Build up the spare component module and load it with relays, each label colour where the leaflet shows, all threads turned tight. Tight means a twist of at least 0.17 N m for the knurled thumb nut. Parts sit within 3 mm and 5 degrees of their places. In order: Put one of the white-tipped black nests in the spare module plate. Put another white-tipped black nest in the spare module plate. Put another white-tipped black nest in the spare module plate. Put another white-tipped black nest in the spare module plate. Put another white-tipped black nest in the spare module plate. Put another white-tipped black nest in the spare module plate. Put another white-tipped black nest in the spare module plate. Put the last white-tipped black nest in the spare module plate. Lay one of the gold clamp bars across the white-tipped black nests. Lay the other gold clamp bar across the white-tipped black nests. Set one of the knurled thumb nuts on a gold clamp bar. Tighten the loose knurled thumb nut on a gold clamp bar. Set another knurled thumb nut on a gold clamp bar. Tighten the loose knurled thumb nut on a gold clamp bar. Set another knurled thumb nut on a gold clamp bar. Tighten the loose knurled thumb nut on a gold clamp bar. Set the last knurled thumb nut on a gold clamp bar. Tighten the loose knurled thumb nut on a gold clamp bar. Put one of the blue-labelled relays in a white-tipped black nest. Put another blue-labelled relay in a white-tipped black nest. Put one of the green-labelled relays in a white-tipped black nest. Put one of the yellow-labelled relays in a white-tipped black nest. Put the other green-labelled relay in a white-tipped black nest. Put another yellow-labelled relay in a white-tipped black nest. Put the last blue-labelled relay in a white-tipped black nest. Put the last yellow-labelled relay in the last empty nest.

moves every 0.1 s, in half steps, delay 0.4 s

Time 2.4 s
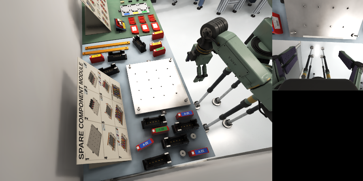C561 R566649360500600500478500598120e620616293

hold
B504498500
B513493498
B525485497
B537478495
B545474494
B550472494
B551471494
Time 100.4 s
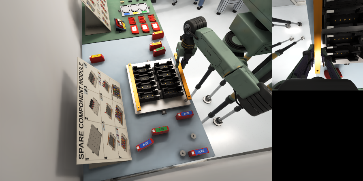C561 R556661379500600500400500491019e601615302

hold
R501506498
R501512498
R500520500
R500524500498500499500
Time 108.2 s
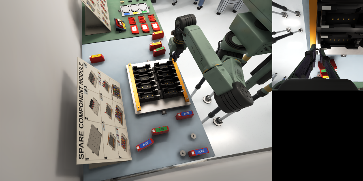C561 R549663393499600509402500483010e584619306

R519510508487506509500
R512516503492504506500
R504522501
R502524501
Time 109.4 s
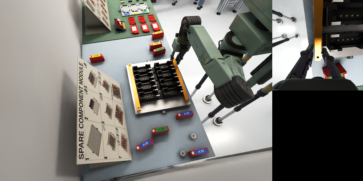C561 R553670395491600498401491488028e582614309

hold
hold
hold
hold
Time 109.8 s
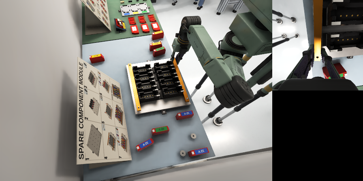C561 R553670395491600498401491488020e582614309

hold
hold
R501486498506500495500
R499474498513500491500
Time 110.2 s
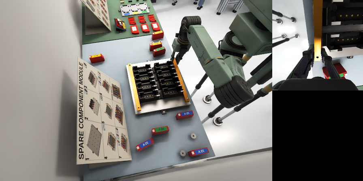C561 R553670395491600498401491488019e582614309

R497470497515500490500
R495474496513498491500
R485486495508494494500
R476494495502488499500
R484500497
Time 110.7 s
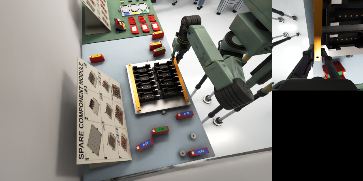C561 R553667395494600503401494488019e583616307

R494500498
hold
hold
hold
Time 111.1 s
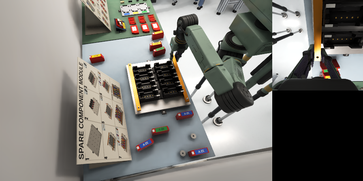C561 R550663394498600509401500483019e584619306

R498502499501500498500
hold
R498506499
R499508502498500499500
R499514502494500498500
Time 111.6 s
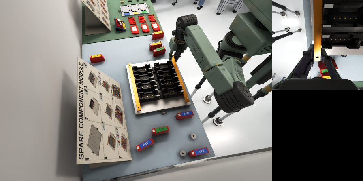C561 R549663394498600509402499482019e584618306

R499520502492500500500
R499524502492500500500
R499522502492500500500
R499512502
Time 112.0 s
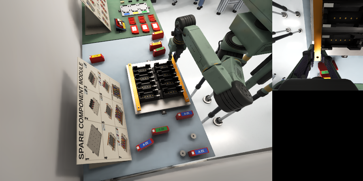C561 R549665394499600507402500482019e583618306

R500504500500500500500
R500502500
hold
hold
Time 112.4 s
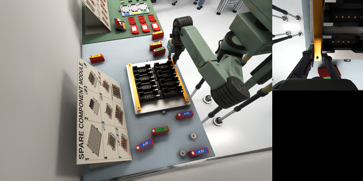C561 R549669394500600500402500482019e579615309

R500500500500500500510
R500500500500500500505
hold
hold
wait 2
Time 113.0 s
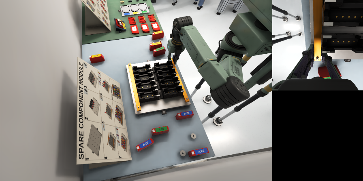C561 R549670394500600500402500482023e579615309

hold
R500466500
R501434496500500500510
R502424480500496500500
R505430456500494500500
R509460421500490500500
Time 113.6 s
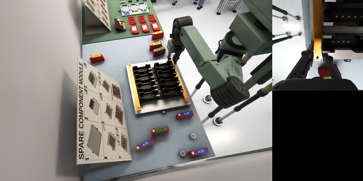C561 R549669394500600500402500482024e579615309

R512492395501486498500
R514506381501484498500e617532455
R515508379498484499500e632512470
R515508379498484499500e632502485
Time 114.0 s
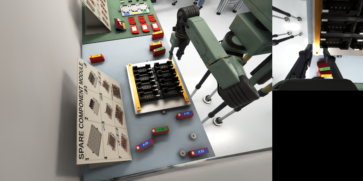C561 R549653387499600501402499479034e585612308

R515508379498484499500e628494498
R515508379498484499500e611496506
R515508379498484499500e597496512
R514510381498484499500e585494517
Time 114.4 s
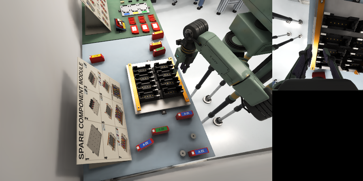C561 R553654362500600501406500467034e609619299

R514508383498484499500e563506512
R512508381498482499500e553492518
R513508379498484499500e545488517
R514508381498484501500e531502509
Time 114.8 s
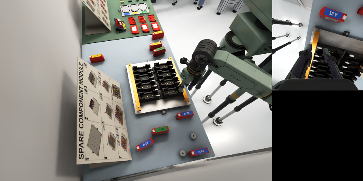C561 R556656336500600502410501456034e634619300

R514510383498484501500
R515514386496484499500
R512520397496486499500
R508534431498490499500
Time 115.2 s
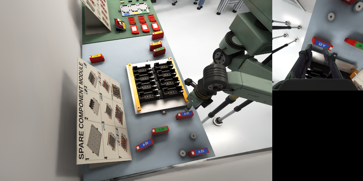C561 R559657310500600502416501445034e646618303

R503544461
R500530485
R499512498
R500502500
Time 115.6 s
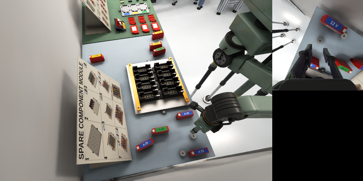C561 R562661287500600501423501436034e648621303

hold
hold
hold
hold
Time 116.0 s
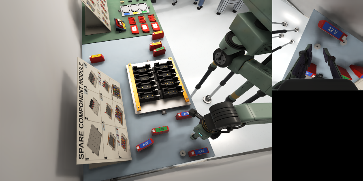C561 R562666284500600501423501436034e648625302

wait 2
R502522501
R502542501498498501500
R502548501
R500538500500500500500
R500524500
hold
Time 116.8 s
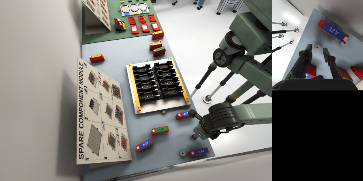C561 R563670284500600500424500435034e649626302

hold
R502498501500500500481
hold
R500500500
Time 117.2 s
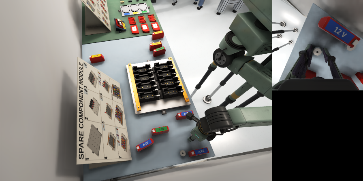C561 R562676284500600500424500435034e650629301

hold
hold
hold
R500500500500500500491
hold
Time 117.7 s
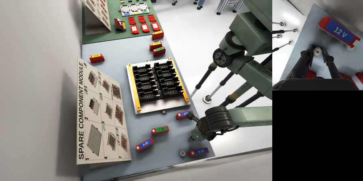C561 R563676284500600500424500435023e650629301

hold
hold
hold
hold
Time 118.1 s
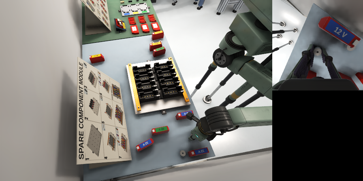C561 R563676284500600500424500435022e650629301

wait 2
R499468504500498500500
R500438515500496500500
R498432548500486500500
R496442582500474500500
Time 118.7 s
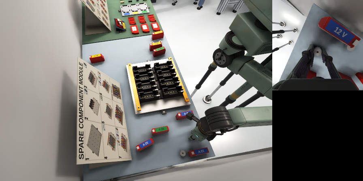C561 R563676284500600500424500435022e650629301

R495454601500468500500
R495462607502466501500
R496466612502466499500
R497470610502466499500e482474505
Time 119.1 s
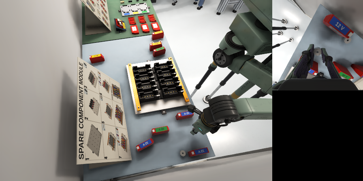C561 R562665291500600499429499429022e650624302

R497484603502468501500e481496494
R496504582502474501500e475512486
R498522549502484499500e481516486
R499534518e493518489
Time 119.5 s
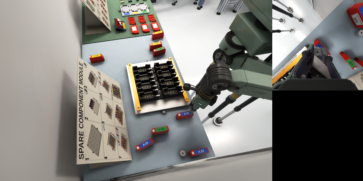C561 R561656315500600499450499414022e650613306

R499526504502498501500
hold
hold
hold
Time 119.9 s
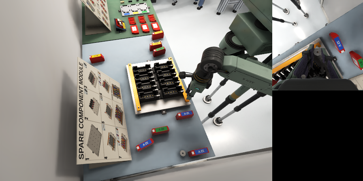C561 R561658330500600499464499407022e645614305

hold
R499502502
R499504502
R500510500
R500516500
R500520500
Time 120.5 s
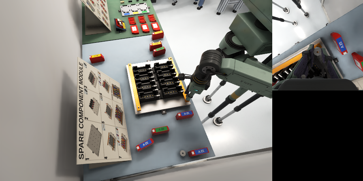C561 R561660330500600500465500406022e645616304

R500520500
hold
hold
R500502500
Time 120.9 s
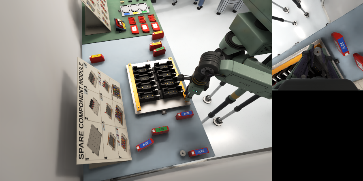C561 R561663330500600500465500406022e645616303

R500502500502500501500
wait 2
R499502502500550500500
R499502502500600500500e490534485
R499502502502618501500e495524490
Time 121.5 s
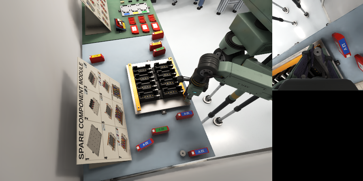C561 R561665330500600500465500406022e646618303

R500502500502616501500e499508498
R500502500500618500500e502500501
R500502500500620500500e498502499
R500502500500618500500e499508498
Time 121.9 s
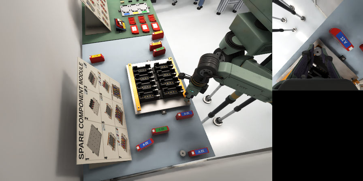C561 R561665330500600500433500426022e644621301

R500502500500616500500e499498502
R498502499500618500500e498496501
R498502499500618500500e497506497
R498502501500620500500e496502499
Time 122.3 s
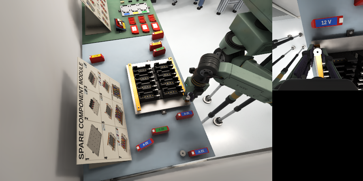C561 R561665330500600500400500506022e644623301

R498502501500612500500e493514494
R498502501500570500500
R498502501500524500510
R498502501500504500508
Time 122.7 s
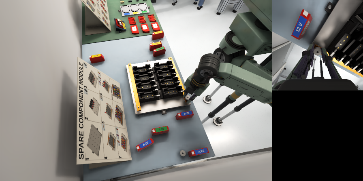C561 R561665330500600500441500581022e644623301

hold
hold
R501498498500490500500
R501498498500450500500
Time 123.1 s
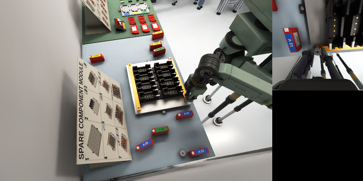C561 R561665330500600500491500600024e643626300

R500500500500406500500e520446523
R502500501500386500500
R502498501500384500500e516454523
R500498500500380500500e508474515
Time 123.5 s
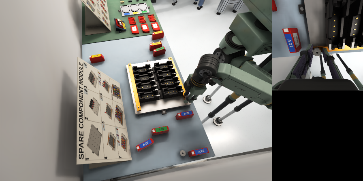C561 R560665330500600500489500599030e643625300

R498498499500380500500e505490506
R500498500500384500500e502498501
R500498500500382500500e501506496
R500500500500380500500e502500501
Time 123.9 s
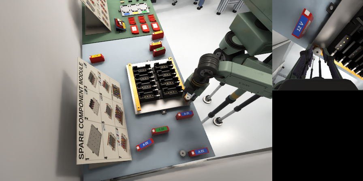C561 R561665330500600500422500562030e647614305

R500500500500382500500e502498501
R500498500500382500500e501504498
R500498500500392500490e500502500
R500500500500432500500
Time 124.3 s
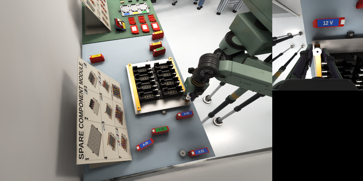C561 R561665330500600500403500477030e647613305

R500500500500478500500e500500500
hold
R501500502500508500500
R501500502500550500500
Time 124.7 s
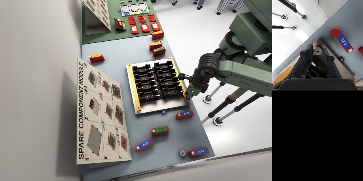C561 R561664330500600500456500410030e647613306

R499500502500596500496
R499500502500616500500e479560471
R499500502502620501500e489530486
R499500502502618501500e498498501
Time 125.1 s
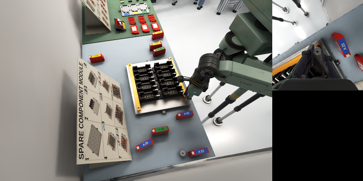C561 R561664330500600500463500407023e647613305

R499500502500618500500e501494502
R499500502500618500500e496502499
R500500500500620500500e499506498
R500500500500618500500e500500500
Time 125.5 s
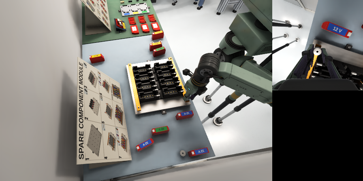C561 R561664330500600500408500461022e644623301

R500500500500620500500e498500499
R500500500500616500500e494504498
R500500500500612500500e490522491
R500500500500568500500
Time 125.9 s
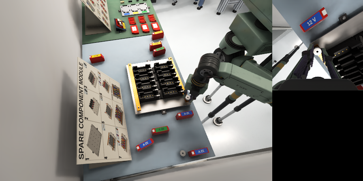C561 R561664330500600500412500548022e644623301

hold
hold
hold
R498500499500500500510
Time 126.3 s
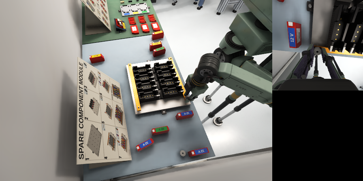C561 R561664330500600500481500598022e643625300

R498500499500500500507
hold
hold
R502500501500474500500
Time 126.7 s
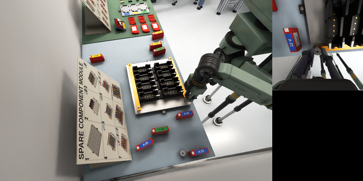C561 R561664330500600500491500600022e642626299

R500500500500426500500
R500500500500392500500e523438528
R500500500500382500500
R500500500500384500500e515460521
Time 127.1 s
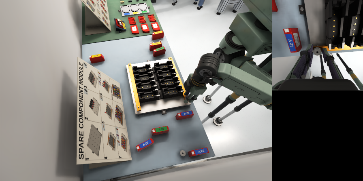C561 R560664330500600500489500599029e642626299

R500500500500384500500e508484509
R500500500500384500500e504498501
R500498500500380500500e502502499
R500500500500380500500e501506498
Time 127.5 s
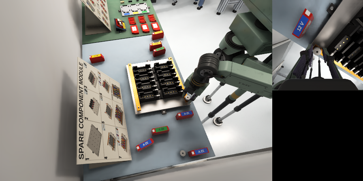C561 R561665330501600500421500561029e646615304

R500500500500380500500e502498501
R500500500500382500500e502498501
R500500500500384500500e502500501
R500500500500410500490
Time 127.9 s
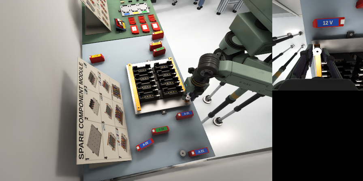C561 R560664330500600500403500477029e647613305

R500498500500458500500
hold
R500500500500500500500
R500500500500526500500
